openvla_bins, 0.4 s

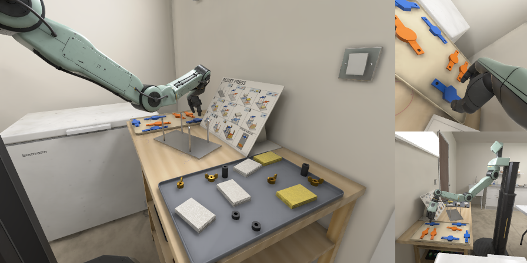R -8 -118 1125, 20 87 45, -47 -32 83, 38, tips 20 17 149, 19 96 150, 8 52 89, -14 48 80. Base. Camera 373, -2 -93 -37

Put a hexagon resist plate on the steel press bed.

130 128 129 128 128 127 86 128 128 128 128 128 128 128 128 128 128 128 128 128 128 128
